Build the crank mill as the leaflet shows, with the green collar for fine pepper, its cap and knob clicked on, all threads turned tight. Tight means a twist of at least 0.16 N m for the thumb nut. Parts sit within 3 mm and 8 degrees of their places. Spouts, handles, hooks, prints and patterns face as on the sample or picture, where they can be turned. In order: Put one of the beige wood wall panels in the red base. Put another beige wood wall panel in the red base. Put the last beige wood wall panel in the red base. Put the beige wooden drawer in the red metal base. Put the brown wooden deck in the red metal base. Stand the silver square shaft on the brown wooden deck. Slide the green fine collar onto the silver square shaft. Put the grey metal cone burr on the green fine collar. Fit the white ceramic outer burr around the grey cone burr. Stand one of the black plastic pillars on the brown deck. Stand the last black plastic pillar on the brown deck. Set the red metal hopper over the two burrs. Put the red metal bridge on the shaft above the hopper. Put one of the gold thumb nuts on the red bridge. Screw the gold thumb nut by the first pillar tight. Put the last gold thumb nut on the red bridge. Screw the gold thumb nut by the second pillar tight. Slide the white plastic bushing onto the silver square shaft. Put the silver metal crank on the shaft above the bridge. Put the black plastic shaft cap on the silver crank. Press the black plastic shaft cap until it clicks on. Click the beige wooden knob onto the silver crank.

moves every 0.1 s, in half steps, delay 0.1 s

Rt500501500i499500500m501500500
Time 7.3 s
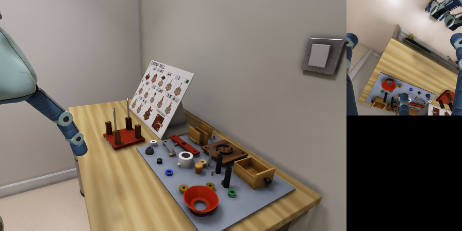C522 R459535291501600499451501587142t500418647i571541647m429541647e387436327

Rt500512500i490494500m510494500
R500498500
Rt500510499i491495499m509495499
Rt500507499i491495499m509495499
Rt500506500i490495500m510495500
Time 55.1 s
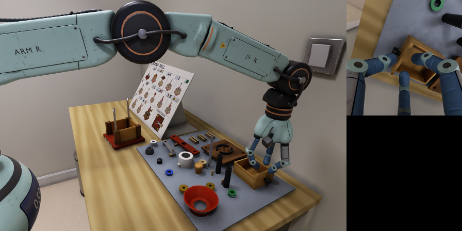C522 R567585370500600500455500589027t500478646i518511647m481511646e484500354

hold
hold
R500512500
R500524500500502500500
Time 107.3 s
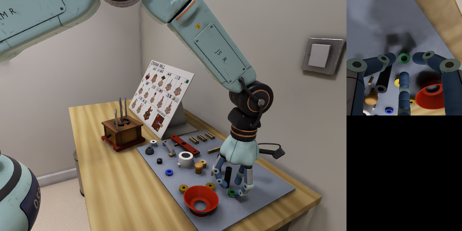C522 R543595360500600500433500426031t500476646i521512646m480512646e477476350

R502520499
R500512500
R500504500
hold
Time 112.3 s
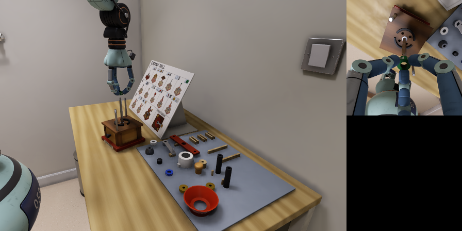C522 R452552436499600500561501421017t500483646i514508646m486508646e420437373

hold
hold
R500504500
R502508499
R502512501499500498500
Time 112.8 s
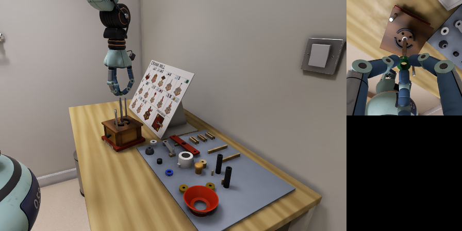C522 R451552436499600501561501420017t500483646i514508646m486508646e420437373

R501512502
R500510500
R500510500
R500510500
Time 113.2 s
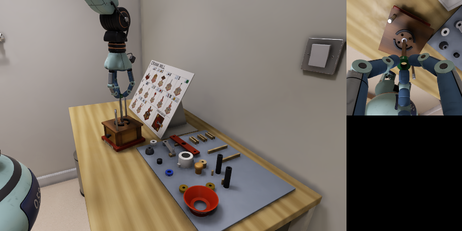C522 R452555436500600500561500420017t500483646i514508646m486508646e421438375

R500510500
R500510500
R500512500
R500512500
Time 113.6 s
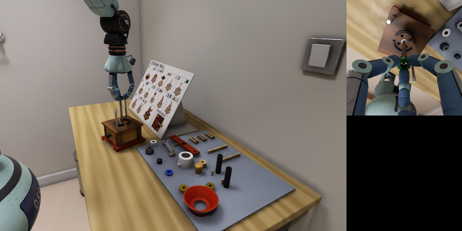C522 R452557436500600500561501420017t500483646i514508646m486508646e421439376

R500508500
hold
hold
R500502500
R500512500
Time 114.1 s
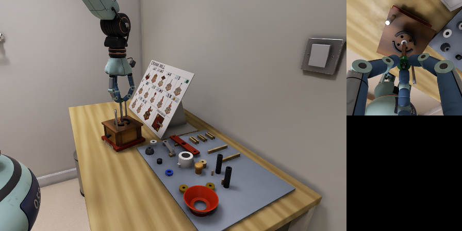C522 R452559436500600500561500420017t500483646i514508646m486508646e422439377

R500526500
R500542500
R500552500
R500556500
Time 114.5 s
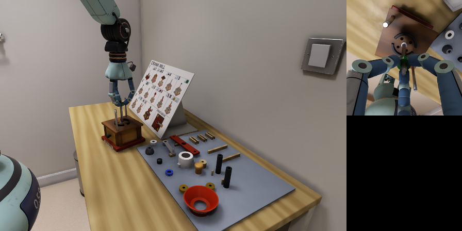C522 R452564436500600500561500421017t500483646i514508646m486508646e423441379

R500554500
R500548500
R500540500i492493496
R499528498
